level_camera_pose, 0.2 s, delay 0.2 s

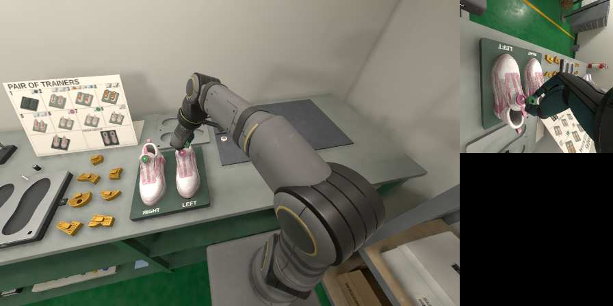R -140 381 382, -9 83 56, -71 33 -62, 6, tips 13 25 104, 13 51 106, 6 38 54. Base. Head -12 48. Camera 1388, 0 74 67, 100 0 0
R465595346491583556429533438006t500500500i500500500m500500500 B500500500 E500500

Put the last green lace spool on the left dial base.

R460602344481580557443538428000t501507498i501493498
